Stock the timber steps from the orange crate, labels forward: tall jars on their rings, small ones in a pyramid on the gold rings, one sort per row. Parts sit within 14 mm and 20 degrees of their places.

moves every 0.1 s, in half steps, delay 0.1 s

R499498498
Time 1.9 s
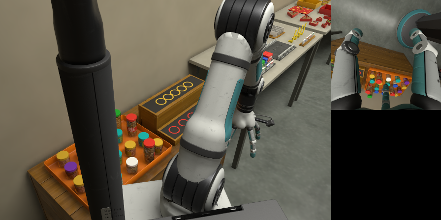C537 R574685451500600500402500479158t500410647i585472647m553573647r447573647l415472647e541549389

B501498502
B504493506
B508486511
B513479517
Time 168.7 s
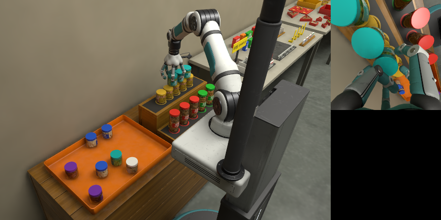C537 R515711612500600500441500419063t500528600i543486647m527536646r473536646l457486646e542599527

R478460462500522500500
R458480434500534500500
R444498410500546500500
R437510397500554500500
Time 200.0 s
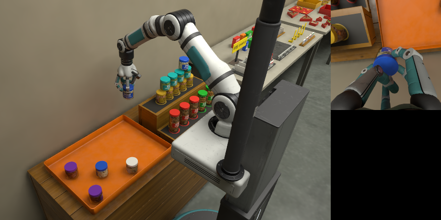C537 R457708574500600500401500515049t500528600i534489648m521528646r479527647l467488648e517595509

R591434559500460500500
R592438561502460499500
R594442564501460497500
R594446564501460497500
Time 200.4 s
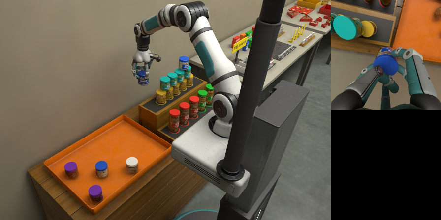C537 R476694588500600500401499485049t500528600i534489648m521528646r479527647l467488648e528588511

R595450563500460500500
R598454564500462500500
R599460566502464499500
R597470567502466499500
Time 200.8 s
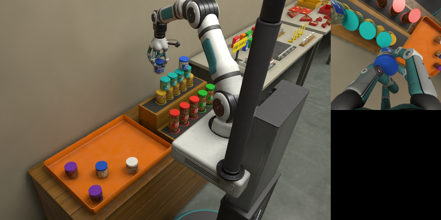C537 R498683603500600500410500456049t500528600i534489648m521528646r479527647l467488648e538586515

R589484560500470500500
R576500549500476500500
R549522530502480499500
R523542512502484499500
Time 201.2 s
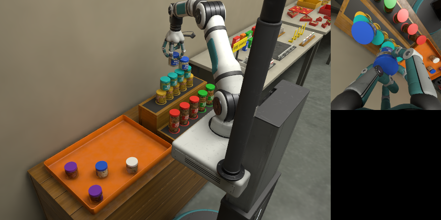C537 R517680616500600500423499437049t500528600i534489648m521528646r479527647l467488648e546591522

R505544502502488499500
R501536497500492500500
R501518497500496500500
R501504497
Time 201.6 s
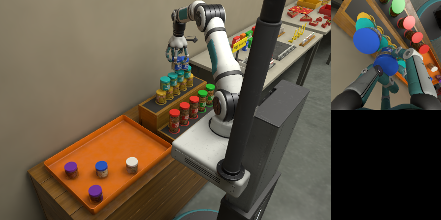C537 R520689618500600500429500429049t500528600i534489648m521528646r479527647l467488648e546594525

hold
hold
hold
R500498496
R499498494
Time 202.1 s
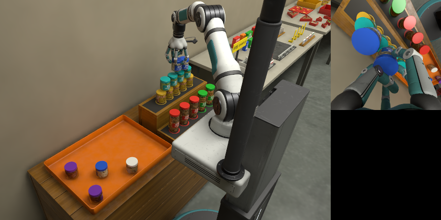C537 R520690618500600500430500429049t500528600i534489648m521528646r479527647l467488648e546595525

hold
R500496496
hold
hold
R503510501
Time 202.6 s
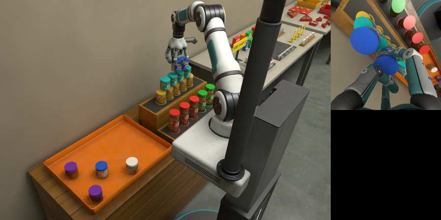C537 R520690618500600500430500429049t500528600i534489648m521528646r479527647l467488648e546594525

R506522503
R506522503
R503512501
hold
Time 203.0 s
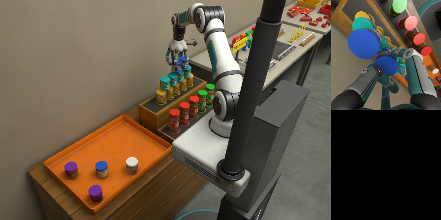C537 R520694619500600500430500429049t500528600i534489648m521528646r479527647l467488648e546596526

hold
hold
R501500497i510497500m506508500r494508500l491497500
Ri511496500m507509500r493509500l489496500
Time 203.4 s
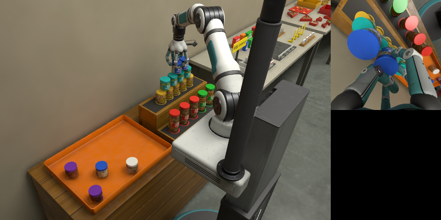C537 R520695619500600500430500429049t500528600i534489648m521528646r479527647l467488648e546596527

Rm506509499
Ri509497500m505507500r495507500l490497500
R501498497i502500499m501502500r499502499l497500499
Ri499501499m500499501r501500500l500502499
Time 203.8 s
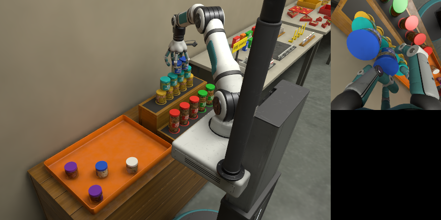C537 R520695619500600500430500429064t500528600i545485648m527538646r472537647l456484648e546596527

Rr502499500l502502499
hold
Ri499500499m499499500
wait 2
R501472497502502499500
R499446494502508499500
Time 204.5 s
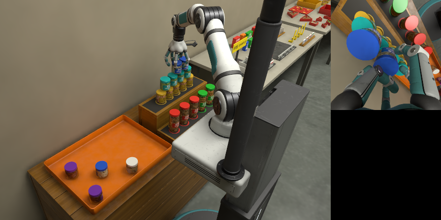C537 R520695619500600500430500429062t500528600i543486646m526536647r474536647l457486647e546596527

R489440476501516502500
R475452456500524500500
R453472430500534500500
R437496405500542500500
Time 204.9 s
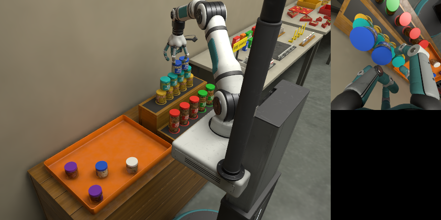C537 R518684614500600501422500438062t500528600i543486646m526536647r474536647l457486647e546589521

R431514394500546500500
R432526392500550500500
R434536395498554501500
R435540397498554501500
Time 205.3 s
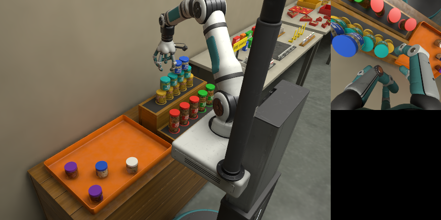C537 R503687592501600501405501468062t500528600i543486646m526536647r474536647l457486647e541579508

R436544398498556501500
R436546398498558501500
R436548398500558500500
R437550400501558502500
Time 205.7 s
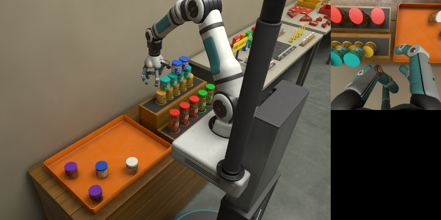C537 R488697569501600500401501511062t500528600i543486646m526536647r474536647l457486647e535576500

R438552402499560503500
R438552402498562501500
R438554402498560501500
R438556402499560503500
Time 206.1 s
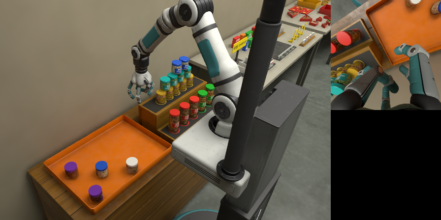C537 R473709547501600501416501554062t500528600i543486646m526536647r474536647l457486647e526577494

R439556404499560503500
R441558404498558501500
R441558404498558501500
R440558405501558502500
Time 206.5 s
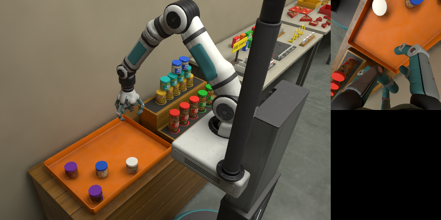C537 R459722526501600500448501585062t500528600i543486646m526536647r474536647l457486647e514582489

R438560406501556502500
R441562407498554501500
R443564408498550501500
R444564410499548503500
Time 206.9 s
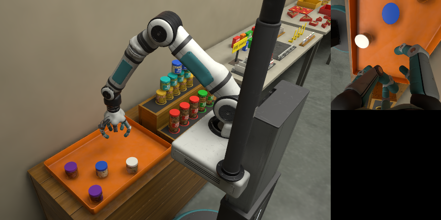C537 R445736504502600500488500599062t500528600i543486646m526536647r474536647l457486647e501591482

R446562416499544503500
R454556427499538503500
R469544449499528503500
R483532470498518501500
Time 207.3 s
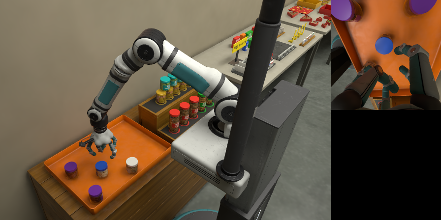C537 R433750486501600500521500598062t500528600i543486646m526536647r474536647l457486647e489604473

R493516488
hold
R501496502501500502500
R503496501
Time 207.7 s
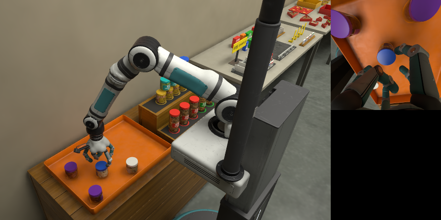C537 R430755482501600499529500596062t500528600i543486646m526536647r474536647l457486647e487608471

hold
hold
hold
R504498502
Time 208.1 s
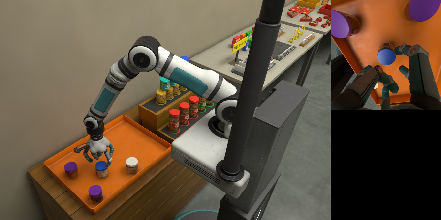C537 R430755482501600500529500596062t500528600i543486646m526536647r474536647l457486647e487608471

R505498504
hold
hold
hold
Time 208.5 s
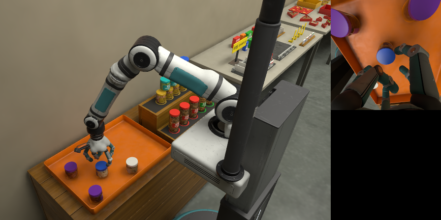C537 R430755482501600500529500596062t500528600i543486646m526536647r474536647l457486647e487608471

R503526501
R503552501
R503554501
R503540501499500503500
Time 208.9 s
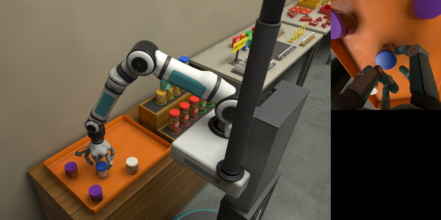C537 R431762482501600500529500596062t500528600i543486646m526536647r474536647l457486647e485612472

R504526500
R504514500501500502500
hold
hold
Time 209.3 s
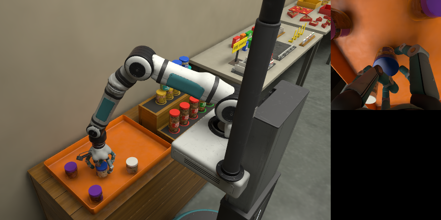C537 R431768482500600500529500596062t500528600i543486646m526536647r474536647l457486647e483618472

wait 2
Ri490503501m494492500r506492500l511504500
hold
Ri490504501l511504500
Ri491503499l507502499
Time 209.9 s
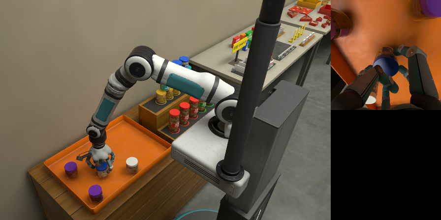C537 R431768482500600500529500596054t500528600i537488647m523532647r477531647l464488647e483618472

Ri487504498l510503499
Ri485504496m498497499r502498499l513504497
Ri484504495m498496499r502497498l514503497
Ri482505494m497494499r503496498l517503495
Ri482504493m497493498r504494497l518503493
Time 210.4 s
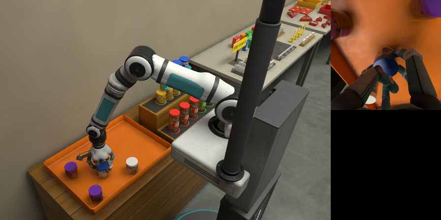C537 R431768482500600500529500596051t500528600i534489648m521529647r479529647l466490648e483618472

Rm497492498l518502493
hold
hold
R502474499500496500500
R504448502500492500500
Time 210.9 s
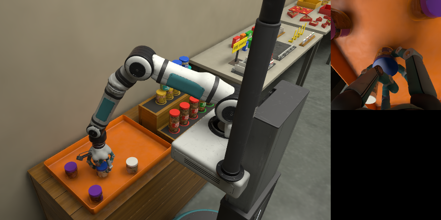C537 R431768482500600500529500596049t500528600i534489648m521528647r479528646l466489648e483618472

R513420518500478500500
R525404536500464500500
R536402555500458500500
R547412570500454500500
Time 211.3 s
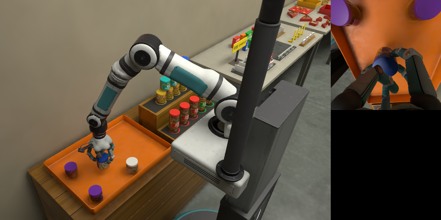C537 R433752486500600500513500599048t500528600i534488648m521527647r480527646l466488648e489604474

R553420578500450500500
R553424582502448499500
R555428586501446497500
R558434587501444497500
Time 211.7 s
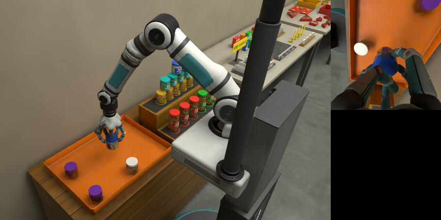C537 R444734503499600500476500597048t500528600i534488648m521527647r480527646l466488648e502590481

R559438588500444500500
R560438590500442500500
R561440592502440499500
R561444592502440499500
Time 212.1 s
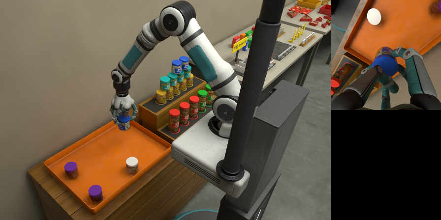C537 R456720523499600499437500578048t500528600i534488648m521527647r480527646l466488648e515581488

R561446592502440499500
R559446593502440499500
R560446595501440497500
R562448594501440497500
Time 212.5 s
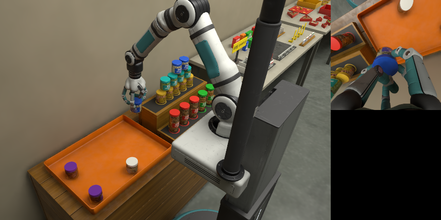C537 R469708543499600500409500542048t500528600i534488648m521527647r480527646l466488648e525576493

R562450594500440500500
R563452595500442500500
R563454595502444499500
R563456595502444499500
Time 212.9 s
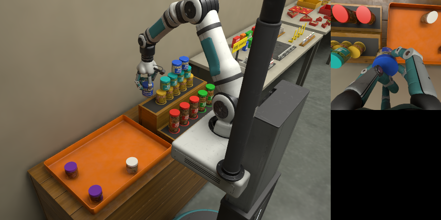C537 R483697564500600499400500498048t500528600i534488648m521527647r480527646l466488648e533576498

R563456595502444499500
R563460595502446499500
R562462594500450500500
R560466590500454500500
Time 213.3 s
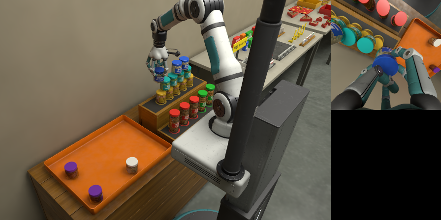C537 R497688586500600500410500457048t500528600i534488648m521527647r480527646l466488648e539578506

R551476574502464499500
R539488556502472499500
R522508531503480501500
R510526513501484502500
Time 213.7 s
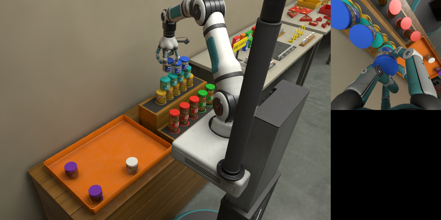C537 R508683603500600499426500433048t500528600i534488648m521527647r480527646l466488648e542584515

R503534501500486500500
R501532497502488499500
R501518497
hold
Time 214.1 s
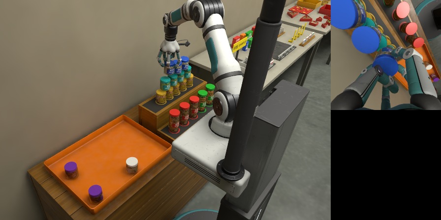C537 R509690605500600500434500425048t500528600i534488648m521527647r480527646l466488648e542587517

hold
R501498497
R501498497
hold
R500498496
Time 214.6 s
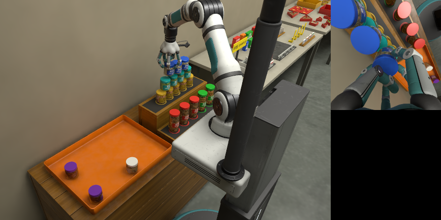C537 R509691605500600500435500424048t500528600i534488648m521527647r480527646l466488648e542587518

hold
R500496496
hold
hold
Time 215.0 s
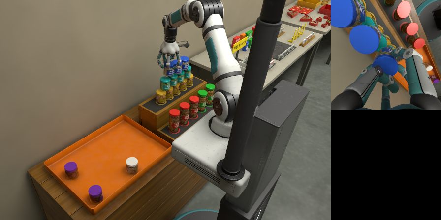C537 R509691605500600500435500424048t500528600i534488648m521527647r480527646l466488648e542587517

hold
R504510502
R507522505
R506522503
R503514501
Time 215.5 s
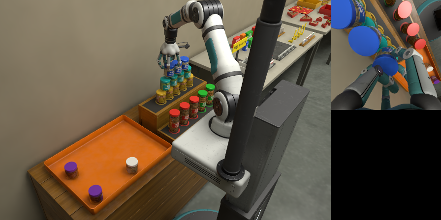C537 R509694605500600500435500424048t500528600i534488648m521527647r480527646l466488648e542588519

hold
hold
Ri507498500m507510500r493510500l490497500
Ri512496500m506509499r494509499l489496500
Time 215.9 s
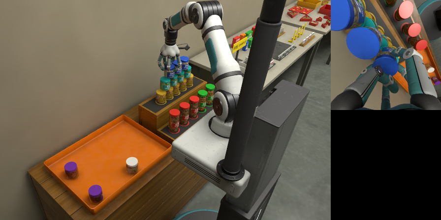C537 R510696606500600500434500424048t500528600i534488648m521527647r480527646l466488648e542589519

Rl489496499
R501500497i510497500m505506500r496506500l491497500
Ri501500499m501502500r498502501l498500499
Rr500500501l501501499
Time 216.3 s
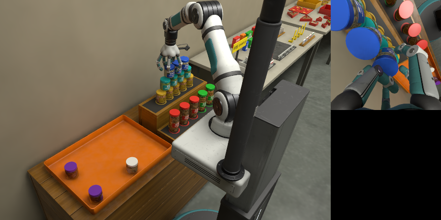C537 R510696606500600500435500424062t500528600i545485648m527536646r474536645l456484648e542589519

Ri497501499l503502499
Ri498501499
hold
hold
R502474499500502500500
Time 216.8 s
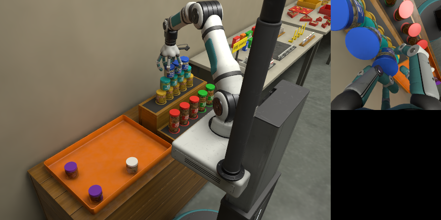C537 R509696606500600500435500424063t500528600i543486647m527537646r474536646l457486647e542589519

R500450496500508500500
R487442482500516500500
R471450466500522500500
R449470442500532500500
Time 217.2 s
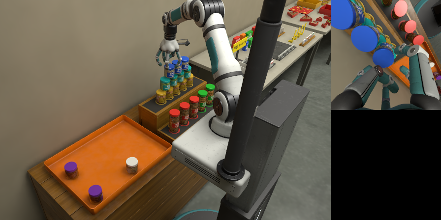C537 R507686603500600500428500430063t500528600i543486647m527537646r474536646l457486647e542586516

R428490421498540501500
R419508410500544500500
R418522408500548500500
R419530410499552503500
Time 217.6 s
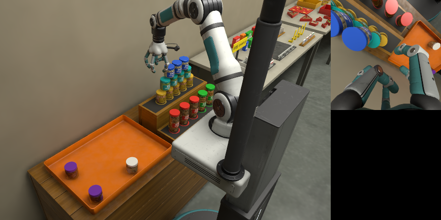C537 R491686586500600500410501456063t500528600i543486647m527537646r474536646l457486647e538579507

R420534412499554503500
R422538411500554500500
R423542413500556500500
R424544414498558501500
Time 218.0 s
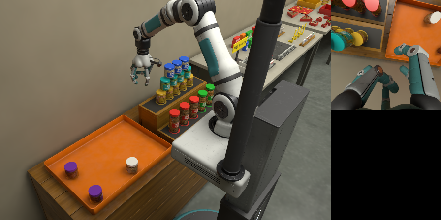C537 R473694567500600501400501496063t500528600i543486647m527537646r474536646l457486647e530578500

R424544414498558501500
R422546415499558503500
R425548416499558503500
R426548418501560502500
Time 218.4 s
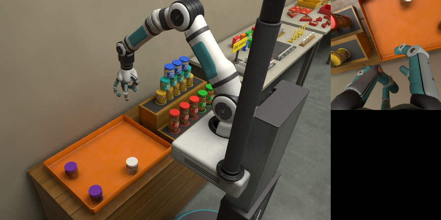C537 R456705548500600500408500539063t500528600i543486647m527537646r474536646l457486647e520581495

R426548418501560502500
R425550416498558501500
R426552418498558501500
R427552420499558503500
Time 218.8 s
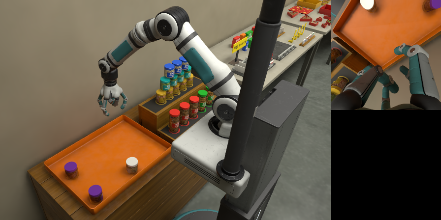C537 R438717529501600500434500576063t500528600i543486647m527537646r474536646l457486647e508588490

R429552419499558503500
R429554419499556503500
R427556420501554502500
R427556420501554502500
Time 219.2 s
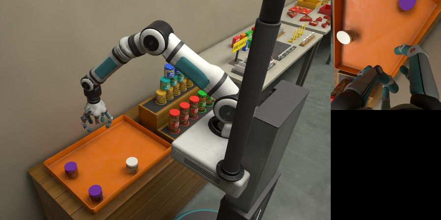C537 R421729511501600500473500596063t500528600i543486647m527537646r474536646l457486647e496599484

R430556420499552503500
R431558422498550501500
R432560424498548501500
R436558428499542503500
